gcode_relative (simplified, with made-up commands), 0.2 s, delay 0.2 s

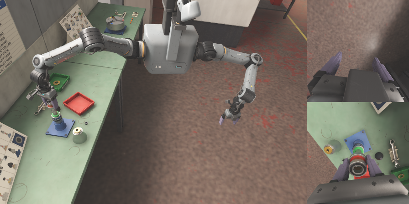R 296 -709 1128, 0 0 -100, -46 -89 0, 50. L 298 444 917, 0 0 -100, 0 -100 0, 94. Base. Camera 1147 -259 2043, -68 12 -72, 9 99 8

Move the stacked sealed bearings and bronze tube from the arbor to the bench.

T1 G91 G1 X38.8 Y8.5 Z-0.3 A0.0 B0.0 C1.3 S39.9
